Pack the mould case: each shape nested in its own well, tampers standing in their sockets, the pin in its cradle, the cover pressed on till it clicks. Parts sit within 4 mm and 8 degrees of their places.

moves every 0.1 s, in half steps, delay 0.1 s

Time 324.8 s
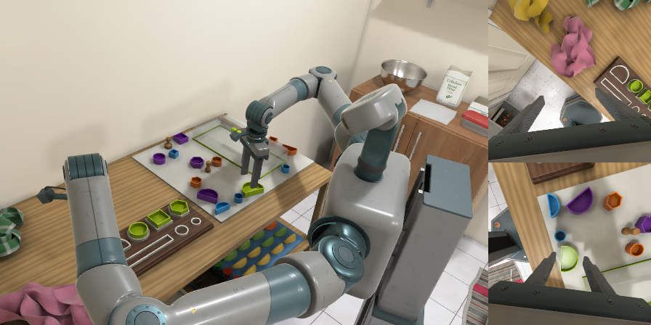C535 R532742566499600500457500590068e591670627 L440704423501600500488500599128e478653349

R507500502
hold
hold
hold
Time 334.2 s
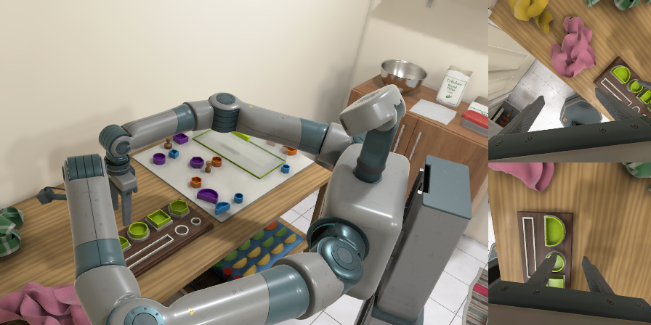C535 R434737505500600500436500577064e504667551 L440704423501600500488500599128e478653349

R522496639500526500500
R522500639500526500500
R522502639500526500500e539502582
R522502639500526500500e543498578
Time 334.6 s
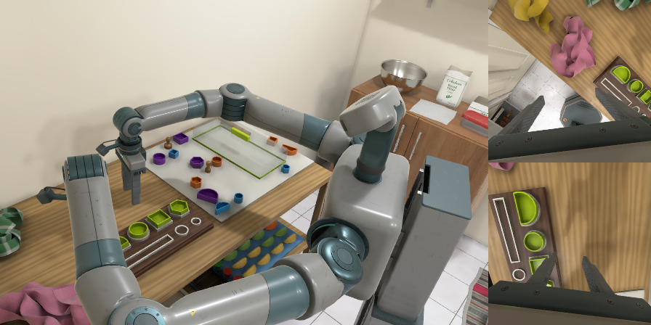C535 R437736529499600500449500586064e511667569 L440704423501600500488500599128e478653349

R522502642500526500500
R523504641501526499500
R522504639501526499500
R522506639500526500500
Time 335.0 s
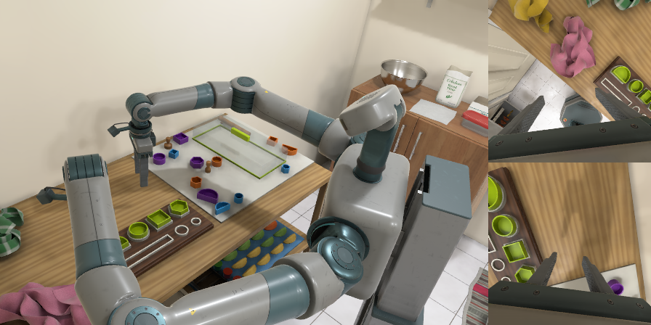C535 R441737552500600500463500593064e520667583 L440704423501600500488500599128e478653349

R520506641500526500500e538508549
R522508642500526500500e536506543
R522508639500526500500e532504536
R522510636500526500500
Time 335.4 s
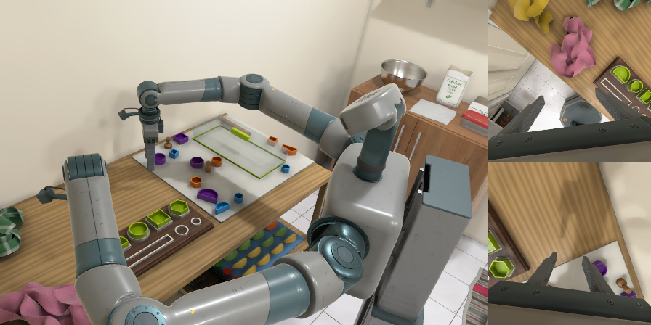C535 R444739576500600500478500597064e527668592 L440704423501600500488500599128e478653349

R519512628500526500500
R518514607503524500500
R515516582503518500500
R510510548
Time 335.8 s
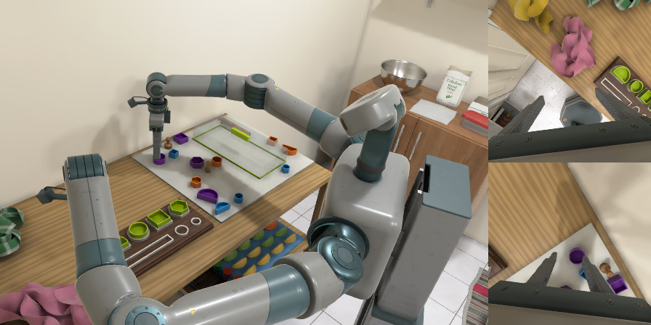C535 R447741597500600499492501600064e532670598 L440704423501600500488500599128e478653349

hold
R504500507500502500500
hold
hold
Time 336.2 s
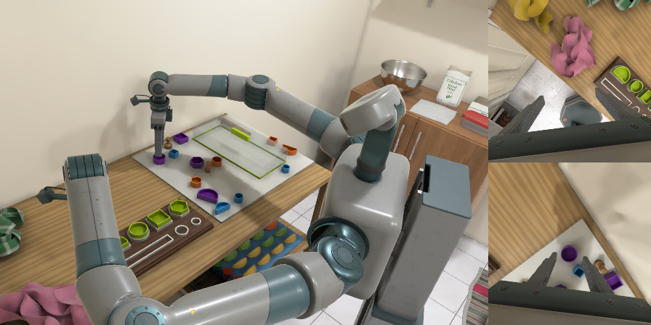C535 R448742601500600500495500600064e533671599 L440704423501600500488500599128e478653349

hold
hold
R501498499
R502498496
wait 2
